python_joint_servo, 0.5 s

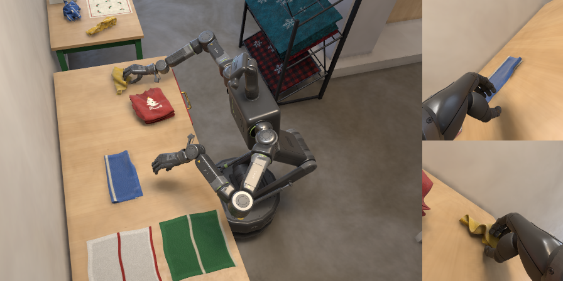R joints 89 88 -103 93 156 21 -61, 565 -583 810, 59 -16 -79, 77 -20 61, 30, tips 15 24 124, 21 69 125, 4 69 125, -12 70 122, -28 72 110. L joints 87 52 -74 124 44 -68 57, 530 127 882, 25 -8 -97, -91 31 -26, 33, tips 15 -23 125, 21 -71 125, 4 -71 125, -13 -72 122, -28 -74 109. Torso joints 171. Base. Camera 708 1130 2383, -24 -57 -78, -95 31 6
right.servo_j([1.557, 1.539, -1.806, 1.621, 2.724, 0.362, -1.069])
right.gripper.move(0.030)
right.move_thumb(0.015, 0.024, 0.124)
right.move_index(0.021, 0.069, 0.125)
right.move_middle(0.004, 0.069, 0.125)
right.move_ring(-0.012, 0.070, 0.122)
right.move_little(-0.028, 0.072, 0.110)
left.servo_j([1.523, 0.899, -1.287, 2.171, 0.770, -1.188, 1.002])
left.gripper.move(0.033)
left.move_thumb(0.015, -0.023, 0.125)
left.move_index(0.021, -0.071, 0.125)
left.move_middle(0.004, -0.071, 0.125)
left.move_ring(-0.013, -0.072, 0.122)
left.move_little(-0.028, -0.074, 0.109)
torso.move(0.171)
base.move(0.000, 0.000, 0.000)

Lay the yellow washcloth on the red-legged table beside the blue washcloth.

right.servo_j([1.556, 1.499, -1.796, 1.553, 2.720, 0.331, -1.056])
right.move_ring(-0.012, 0.070, 0.121)
right.move_little(-0.027, 0.072, 0.110)
left.move_index(0.021, -0.072, 0.125)
left.move_middle(0.004, -0.070, 0.125)
left.move_ring(-0.012, -0.071, 0.122)
